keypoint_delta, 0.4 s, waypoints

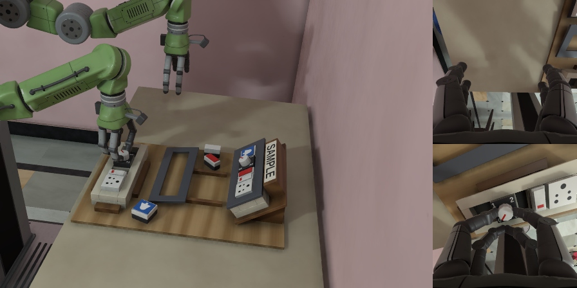R -209 734 1016, 2 100 0, -39 1 -92, 18, tips 18 -16 144, 18 18 144, -18 4 145, -18 -4 145. L -77 655 1299, 0 100 0, -11 0 -99, 126, tips 18 74 147, 18 -74 147, -18 -74 147, -18 74 147. Base. Camera 805, 4 56 83, 100 -6 0

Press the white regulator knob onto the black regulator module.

R502502499496499506493499497t500498500i500501501m500501500r500499500 L501500500 B500500500
